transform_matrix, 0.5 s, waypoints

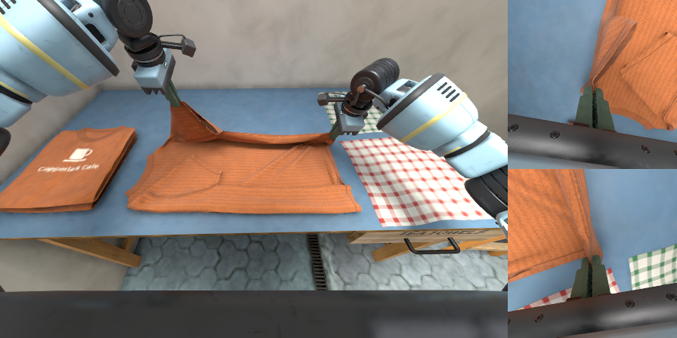R 652 -269 879, 26 0 -96, 96 -3 26, 3. L 650 220 1001, 26 0 -96, -96 2 -26, 3. Base. Head 0 52. Camera 206 0 1254, 62 0 -78, 0 -100 0
right matrix: 0.026 0.965 0.262 0.652 1.000 -0.027 0.000 -0.269 0.007 0.262 -0.965 0.879; gripper: 0.003
left matrix: -0.018 -0.964 0.265 0.650 -1.000 0.018 -0.002 0.220 -0.003 -0.265 -0.964 1.001; gripper: 0.003
base: 0.000 0.000 0.000
head: -0.001 0.902

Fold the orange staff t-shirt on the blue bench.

right matrix: 0.025 0.957 0.288 0.650 1.000 -0.027 0.000 -0.269 0.007 0.287 -0.958 0.877; gripper: 0.000
left matrix: -0.019 -0.957 0.291 0.643 -1.000 0.019 -0.003 0.220 -0.003 -0.291 -0.957 0.994; gripper: 0.005
head: -0.003 0.900
